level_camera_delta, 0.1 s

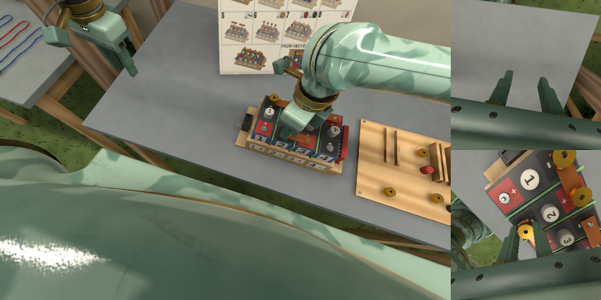R 155 385 211, 0 100 0, 65 0 76, 23. L -248 324 354, 0 100 0, -89 0 45, 42. Base. Head 19 68. Camera 498, 0 92 38, 100 0 0

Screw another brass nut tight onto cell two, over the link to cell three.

R500500500500502500477 L500500500 B500500500
